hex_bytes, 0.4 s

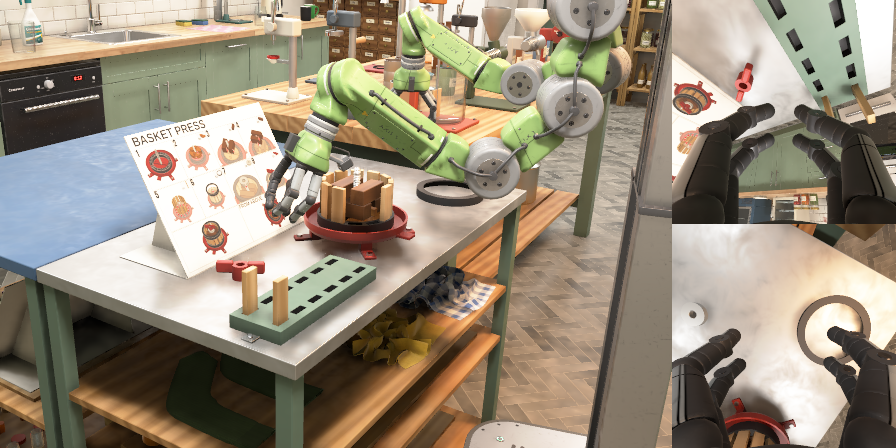R 201 437 1920, 1 98 19, 99 1 -10, 89, tips 19 -52 147, 18 53 147, -18 53 147, -18 -52 147. L -86 463 1287, -41 89 -18, 40 1 -92, 19, tips 18 18 146, 18 -18 146, -18 -18 146, -18 18 147. Base. Camera 630, 1 36 93, 100 -2 0

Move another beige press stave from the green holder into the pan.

8008008008008008004AA8008008008008008008008008008008008005D0A9999666F8084F5D85800800800800800800800800800800800800800800800
